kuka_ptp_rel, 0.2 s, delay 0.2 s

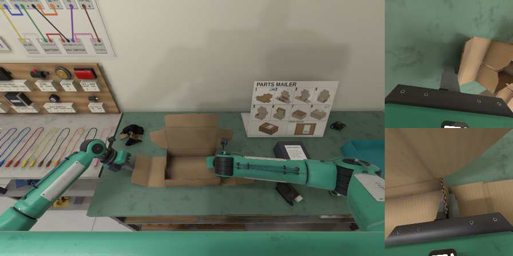R joints 47 35 -91 108 13 -72 86, 526 -114 18, 57 1 -82, 2 -100 0, 2. L joints 8 45 -25 101 73 -76 22, 472 273 28, 1 -53 -85, 2 -85 53, 0. Torso joints 711. Base. Head 0 50. Camera 128 2 738, 64 0 -77, 0 -100 0

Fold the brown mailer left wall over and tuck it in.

R: PTP_REL {A1 -0.01, A2 -0.03, A3 -0.02, A4 0.16, A5 -0.10, A6 -0.21, A7 0.06}
R: GRIP(0.0)
L: PTP_REL {A1 -0.85, A2 -1.14, A3 1.13, A4 0.22, A5 3.16, A6 1.06, A7 -1.36}
L: GRIP(0.1)
SET_base({forward -0.2, left 0.1, turn_left -0.04})
